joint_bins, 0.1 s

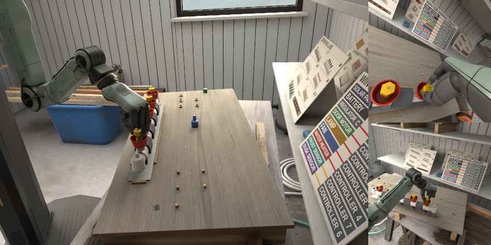R joints 42 -4 128 -2 -86 3, 418 -284 853, 1 -1 -100, 71 -71 1, 9, tips 20 36 148, 21 75 150, 8 54 75, -14 52 68. Torso joints 620. Base. Camera 396 -1098 1264, 19 88 -44, 97 -24 -7

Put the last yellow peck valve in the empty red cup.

128 128 128 128 128 128 26 128 123 129 128 133 129 128 128 129 128 128 129 128 128 128 128
